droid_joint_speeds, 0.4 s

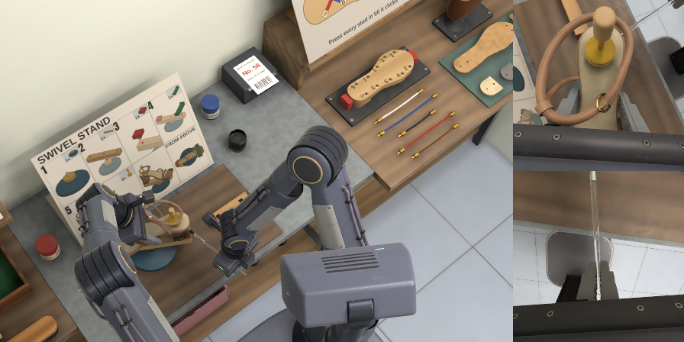R joints -19 40 1 125 -44 29 48, 338 -94 908, -1 -1 -100, 23 -97 1, 5. L joints -11 61 -5 72 15 60 64, 529 12 926, -23 -45 -87, -89 46 0, 51. Torso joints 588. Base. Camera -161 325 2590, 35 -32 -88, -62 -78 4

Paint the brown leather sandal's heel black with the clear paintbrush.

[-0.29, 0.04, -0.09, 0.09, 0.09, -0.11, 0.49, 1.00, 0.00, 0.00, 0.00, 0.00, 0.00, 0.00, 0.00, 0.70, 0.000, 0.000, 0.000, 0.000]
